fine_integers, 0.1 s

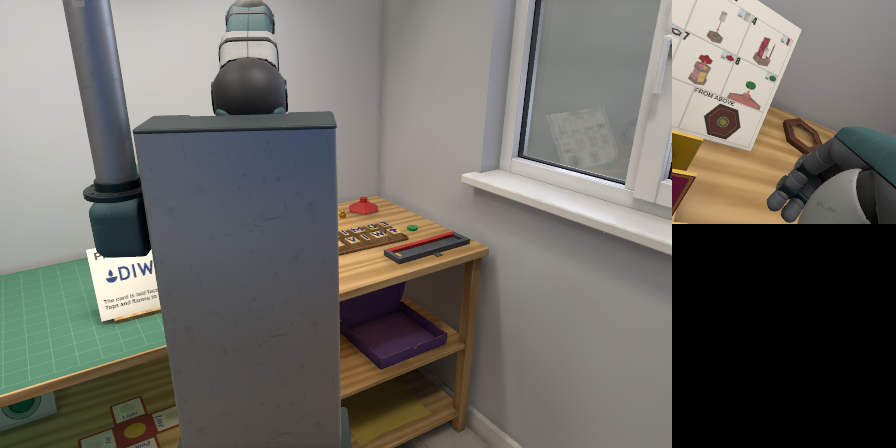R 651 60 194, 8 11 -99, 99 -8 7, 22, tips 15 27 124, 21 63 125, 4 65 125. Base. Camera -756 -81 729, 93 -5 -37, -6 -100 -1
65130,5953,19395,-22752,-21129,-2079,2207,1529,2705,12405,2068,6325,12495,430,6499,12466,0,0,0

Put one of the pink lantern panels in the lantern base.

65115,8493,19314,-21439,-23162,-1031,1820,1577,3202,12361,2068,6167,12460,429,6412,12493,8,0,1
